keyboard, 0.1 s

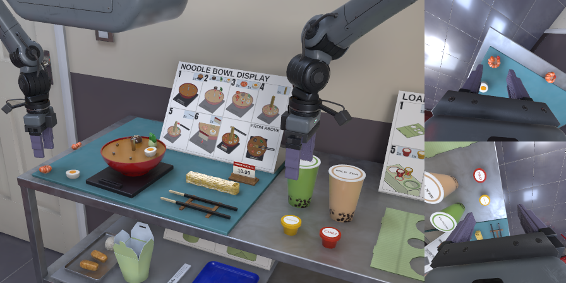R 199 478 962, 0 100 0, -46 0 -89, 94. L -500 611 1316, 0 100 0, 13 0 99, 53. Base. Camera 1556, 0 40 91, 100 -1 0

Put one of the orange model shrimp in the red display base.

L> f3
